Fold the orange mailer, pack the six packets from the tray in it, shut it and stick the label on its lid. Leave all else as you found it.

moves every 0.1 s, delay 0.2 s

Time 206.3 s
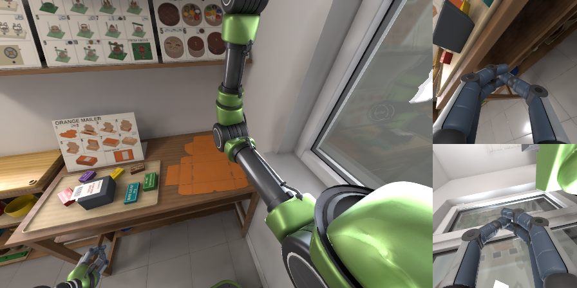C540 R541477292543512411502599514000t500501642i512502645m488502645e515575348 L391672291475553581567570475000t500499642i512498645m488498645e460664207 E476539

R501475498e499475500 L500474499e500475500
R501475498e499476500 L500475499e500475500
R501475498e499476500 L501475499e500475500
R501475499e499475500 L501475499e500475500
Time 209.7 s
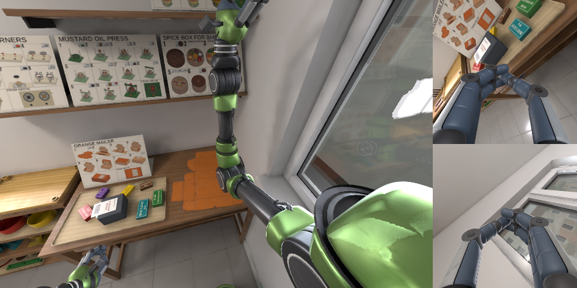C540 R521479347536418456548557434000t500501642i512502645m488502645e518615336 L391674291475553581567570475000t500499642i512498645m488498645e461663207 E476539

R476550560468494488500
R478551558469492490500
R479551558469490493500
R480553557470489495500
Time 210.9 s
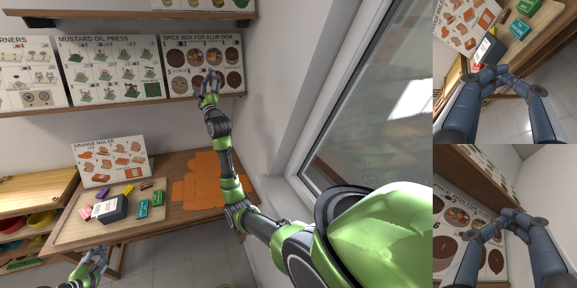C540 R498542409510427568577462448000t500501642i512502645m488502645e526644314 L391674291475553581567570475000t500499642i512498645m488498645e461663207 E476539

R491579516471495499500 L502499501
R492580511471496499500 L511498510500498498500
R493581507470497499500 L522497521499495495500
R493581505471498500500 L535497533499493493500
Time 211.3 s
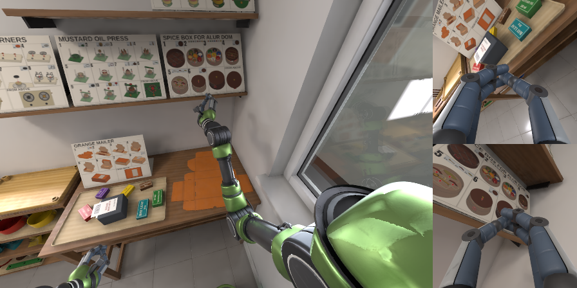C540 R494572418504457590579447471000t500501642i512502645m488502645e528648308 L391674291475553581567569475000t500499642i512498645m488498645e461663207 E476539

R493580505471498500500 L542496541499491491500
R492582504472499500500 L545496546499491490500
R492581502472499500500 L543496549499491489500
R492582497472500500500 L535498552499491489500
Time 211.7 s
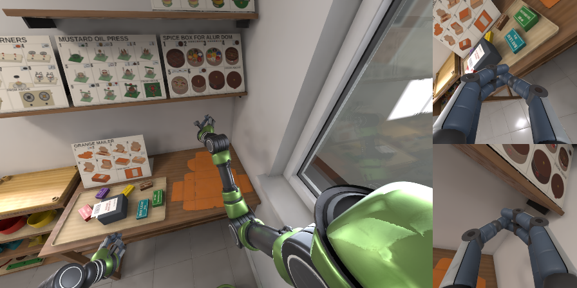C540 R491602420501491600580440494000t500501642i512502645m488502645e530652303 L403673304472557577575563481000t500499642i512498645m488498645e458663204 E476539

R493581493472500500500 L527501555499491490500
R495581488472501500500 L516504560499491490500
R498580483471502500500 L508506563499492491500
R500579477471502499500 L501507565499492491500
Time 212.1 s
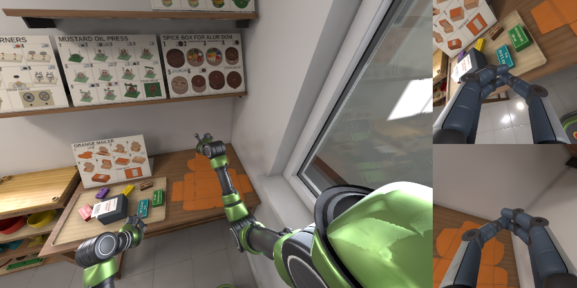C540 R488633419501526597580442515000t500501642i512502645m488502645e531653300 L415673323471562573585552489000t500499642i512498645m488498645e450664210 E476539

R502577473471503498500 L498508566499492491500
R504573467472503497500 L497508566499492490500
R506565466474503497500 L496507562499492491500
R505544474482502498500 L497504543
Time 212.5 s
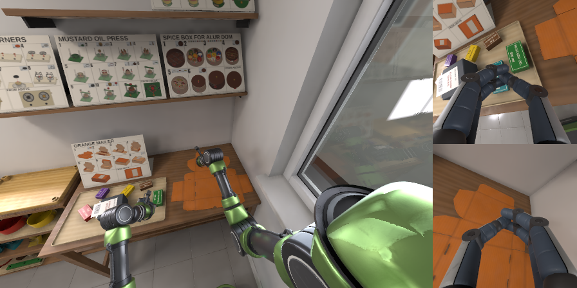C540 R488663411504558581580449532000t500501642i512502645m488502645e532654297 L416676346470567568591542498000t500499642i512498645m488498645e443663229 E476539

L498501520500497497500
hold
L500499499
hold
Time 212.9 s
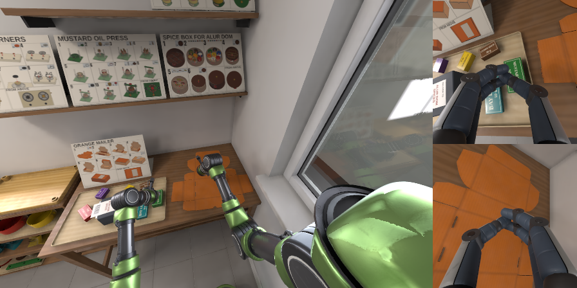C540 R490678402508573568580455539000t500501642i512502645m488502645e533655295 L415678360471570565593536503000t500499642i512498645m488498645e439659244 E476539

hold
hold
R500499500
R500499500
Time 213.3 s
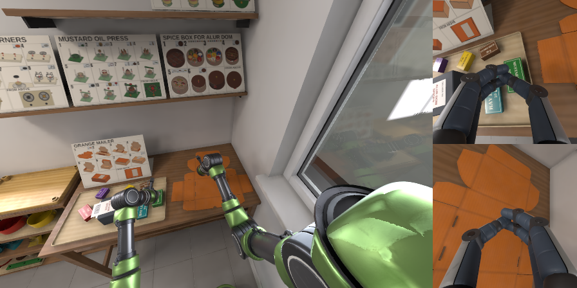C540 R490678402508573568580455539000t500501642i512502645m488502645e533655296 L415678360471570566593536503000t500499642i512498645m488498645e439659244 E476539

hold
hold
B500500499
B502503491
B505507476
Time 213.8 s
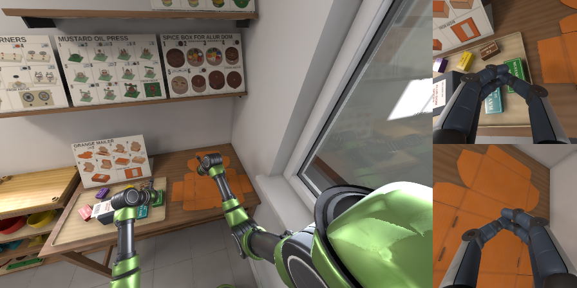C540 R490678403508573568580455539000t500501642i512502645m488502645e532655296 L415678360471570566593536503000t500499642i512498645m488498645e439659244 E476539

B508512460
B510516448
B512519439
R499499499 B513520434
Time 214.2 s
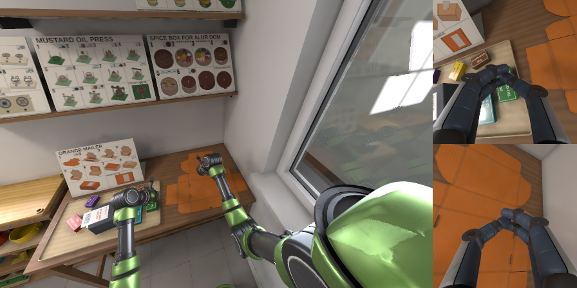C540 R489678403508573568580455539000t500501642i512502645m488502645e531655297 L415678361471570566593536503000t500499642i512498645m488498645e439659243 E476539

B513520434
B512518439
B511515448
B508512461
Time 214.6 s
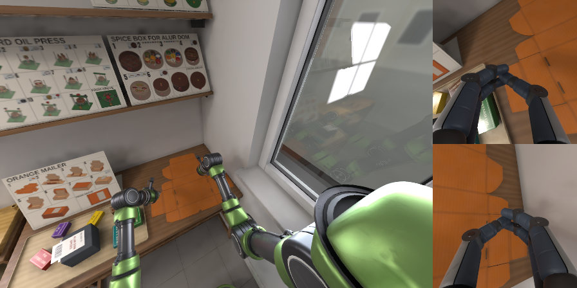C540 R490678403508573568580455539000t500501642i512502645m488502645e532655296 L415678360471570566593536503000t500499642i512498645m488498645e440659243 E476539

B504507477
hold
hold
hold
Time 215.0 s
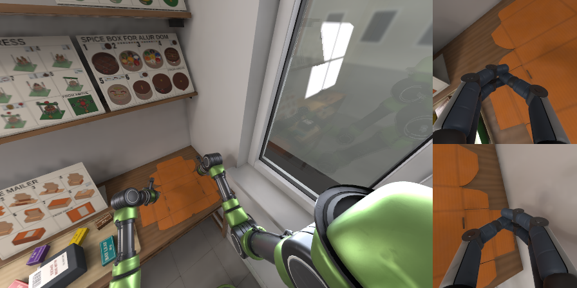C540 R490678402508573568580455540000t500501642i512502645m488502645e533655295 L415678360471570566593536503000t500499642i512498645m488498645e439659243 E476539

hold
hold
hold
hold
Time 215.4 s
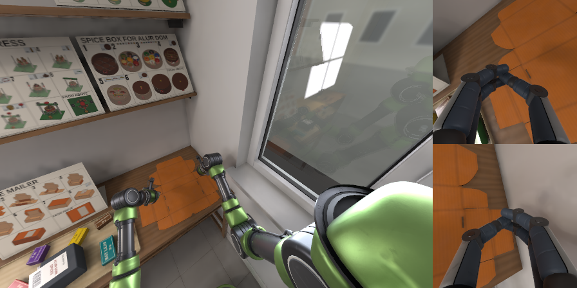C540 R489678403508573568580455539000t500501642i512502645m488502645e532655296 L415678360471570566593536503000t500499642i512498645m488498645e438659244 E476539

hold
hold
hold
hold
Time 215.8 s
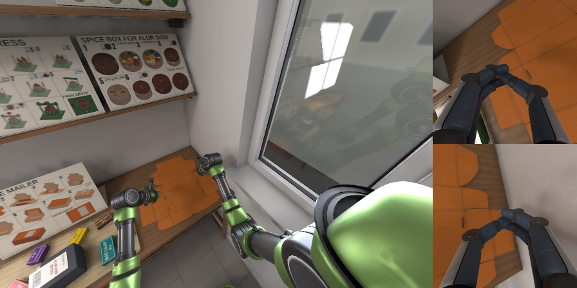C540 R490678403508573568580455539000t500501642i512502645m488502645e532655296 L415678360471570566593536503000t500499642i512498645m488498645e439659244 E476539

R500498499 L500498499
R500492499e499492501 L500492499e500492501
R500483499e499483501 L500483499e500483501
R500474499e499476502 L500474499e499476502
R501470499e499474502 L501471499e499474502
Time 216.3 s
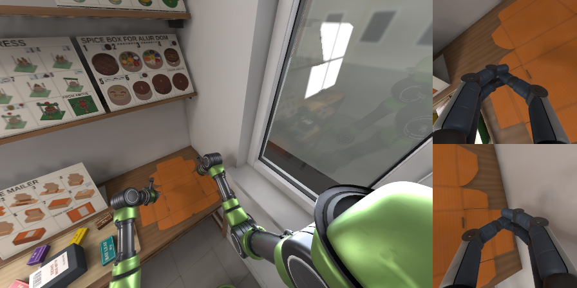C540 R490678403508573568580455539000t500501642i512502645m488502645e532656296 L415678360471570566593536503000t500499642i512498645m488498645e439660244 E476539

R501471499e499474502 L501471499e499474502
R501475499e500474501 L500475499e500474501
R500484499e500479500 L500484499e500479500
hold
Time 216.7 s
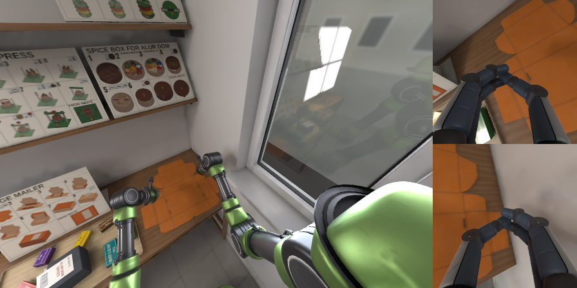C540 R490677403508573568580455539000t500501642i512502645m488502645e532656296 L415677360471570566593536503000t500499642i512498645m488498645e439660245 E476539

hold
hold
hold
hold
E509508
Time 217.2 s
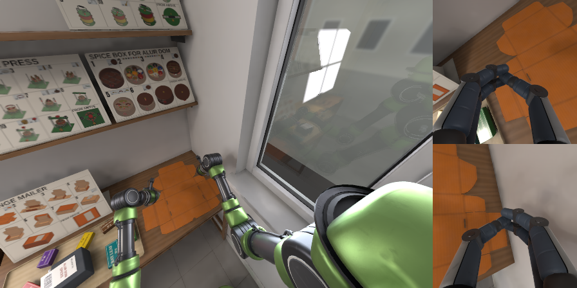C540 R489678403508573568580455539000t500501642i512502645m488502645e532655296 L415678360471570566593536503000t500499642i512498645m488498645e439659244 E476539

E532530
E560557
E579575
L500499499 E575571
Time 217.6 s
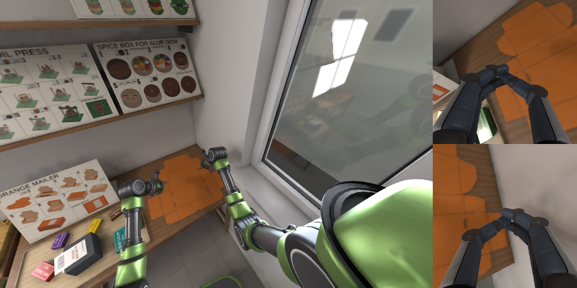C544 R502676404513573567583455534000t500501642i512502645m488502645e537654294 L425676367476570568593536497000t500499642i512498645m488498645e440658249 E480543

E551548
hold
hold
hold
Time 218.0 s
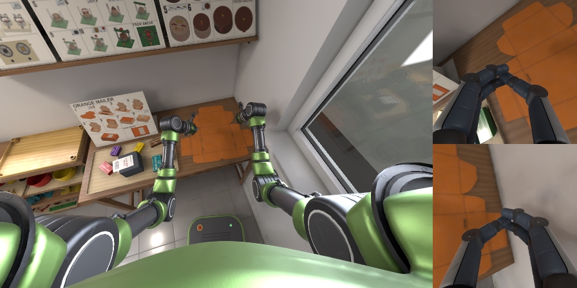C560 R553671400531573561589455508000t500501642i512502645m488502645e555648285 L468671387496570572588536470000t500499642i512498645m488498645e449652270 E497559

hold
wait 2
R501520511 L493520509
R501542523500499500500 L485542519500499500500
R502558531 L480558526
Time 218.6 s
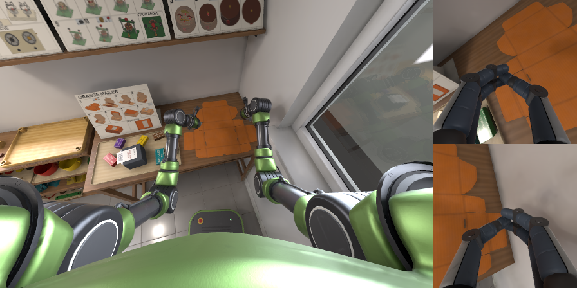C561 R556670399533573560589455507000t500501642i512502645m488502645e556648284 L471670388497570572588536468000t500499642i512498645m488498645e450651271 E498560

R502561533500499500500 L479560527
R502560531500499500500 L480560525501499500500
R502557527500498500500 L482556522501498500500
R501549518 L487549514
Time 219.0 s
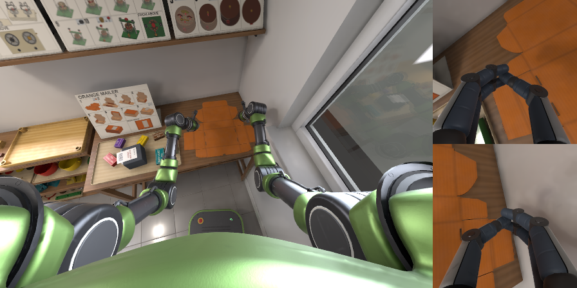C561 R557688409532573560589455508000t500501642i512502645m488502645e556644290 L465688396497570571588536469000t500499642i512498645m488498645e448650275 E498560

R501540508 L493540506
R500528501 L497529501
R501520498 L499520498
R500514498 L500514498
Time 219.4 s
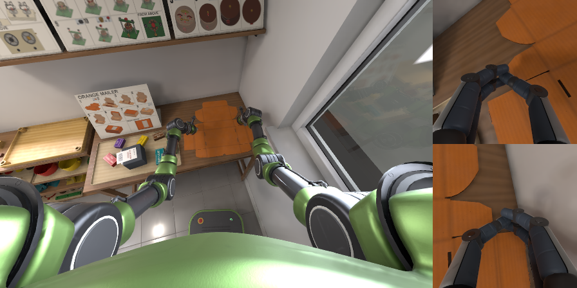C561 R557707417531573560589455509000t500501642i512502645m488502645e557638300 L461707402496569572589536471000t500499642i512498645m488498645e447647281 E498560

R500512498 L500512498
R500508498 L500508498
L500507498
hold
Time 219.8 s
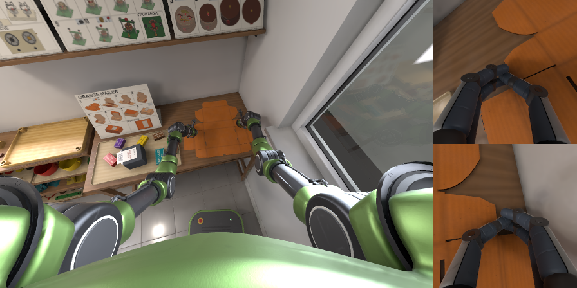C561 R558713417531573561589454509000t500502641i512502645m488502644e557636303 L460713403496569572589536471000t500499642i512498645m488498644e447646283 E498560

hold
R498505495499500498500 L504504495m500516492
R496503491499501497500 L508502491
R495502485499501496500 L509502481t500482488
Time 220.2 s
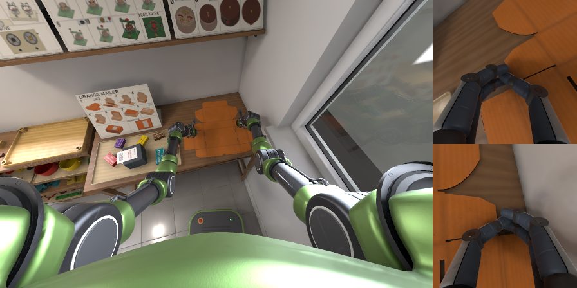C560 R558713418531573561589454509000t500502641i512502645m488503644e557635305 L460713404495569573588536471000t500499642i512498645m488498644e447646285 E498560

R495501479498501497500t500517489 L507502470
R496501474498501498500 L505502461
R498501470497501499500 L504502458m500517491
R499501469498501500500 L503502458
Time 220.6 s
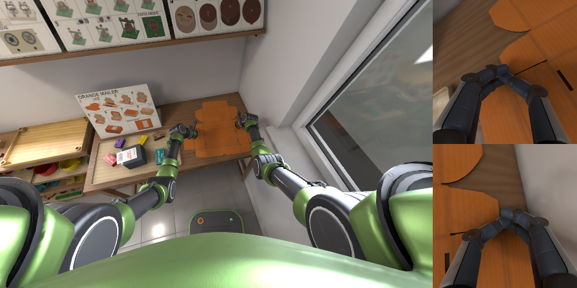C561 R556713414535572560586450509000t500502641i512502645m488503645e555639298 L463713398495569572588537471000t500498642i512498645m488497645e448649277 E498560

R499501469 L503502459
R499501470 L502502459
R499501470 L502502459
R499501469 L502502458
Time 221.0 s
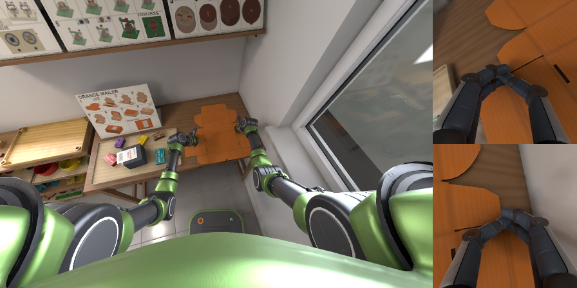C560 R556713404536573559586450509000t500502641i512502645m488503645e555646288 L464713384496569572589536471000t500498642i512498645m488497645e448654263 E498560

R499501469 L503502458t500481488
R499501469 L503502458
R499501471 L502502461
R499501479 L501502473
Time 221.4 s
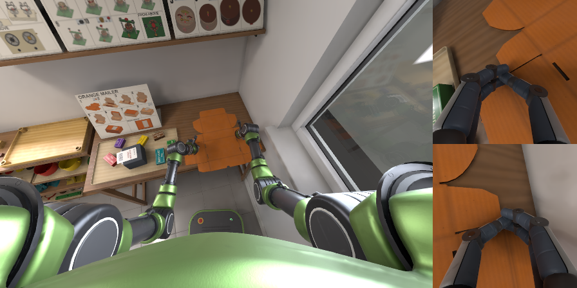C560 R555713394536573558586450509000t500502641i512502645m488503645e555651277 L464713370495569572589536471000t500498642i512498645m488497645e448656249 E498560

R500501489 L501502486
hold
hold
hold
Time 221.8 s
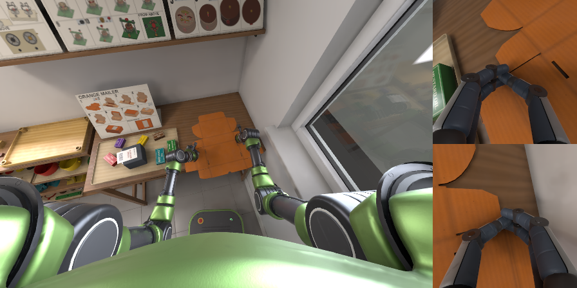C560 R555713387536573558586450509000t500502641i512502645m488503644e556653270 L465713360496569572589536471000t500498642i512498645m488497645e447656240 E498560

R500506499e500505500 L501507498e500505500
R500513499e500512500 L501514498e500512500
R500519499e500518500 L501520498e500518500
R501522499e500517500 L500523498t500483488e500517500
